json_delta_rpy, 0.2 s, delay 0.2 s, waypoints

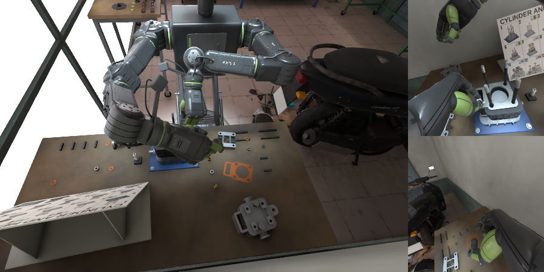R 584 -44 1074, -49 55 -67, 73 69 3, 12, tips 18 28 106, 17 66 108, 6 44 74, -10 40 66, -22 39 60. L 452 -120 957, 13 -33 -93, -96 -26 -4, 0, tips 16 -38 124, 19 -52 126, 6 -45 62, -10 -43 56, -22 -42 51. Base. Camera 856 -108 1498, -55 9 -83, 11 99 3

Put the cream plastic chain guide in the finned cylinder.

{"right": {"position": {"x": 0.1, "y": 0.7, "z": 0.0}, "rotation": {"roll": -0.4, "pitch": -0.5, "yaw": -0.2}, "thumb": {"thumb_x": 0.2, "thumb_y": 0.4, "thumb_z": 0.0}, "index": {"index_x": 0.0, "index_y": -0.1, "index_z": -0.1}, "middle": {"middle_x": 0.0, "middle_y": 0.1, "middle_z": -0.4}, "ring": {"ring_x": 0.0, "ring_y": 0.1, "ring_z": -1.0}, "little": {"little_x": 0.4, "little_y": 0.1, "little_z": -0.5}}, "left": {"position": {"x": 0.3, "y": 0.9, "z": -4.3}, "rotation": {"roll": 0.1, "pitch": 0.1, "yaw": -1.7}, "thumb": {"thumb_x": 3.3, "thumb_y": -12.1, "thumb_z": -4.1}, "index": {"index_x": 0.8, "index_y": 14.6, "index_z": -6.1}, "ring": {"ring_x": -0.1, "ring_y": -0.2, "ring_z": -0.1}, "little": {"little_x": 0.7, "little_y": 0.9, "little_z": 0.5}}, "base": {"forward": 0.3, "left": -0.4, "turn_left": 0.0}}
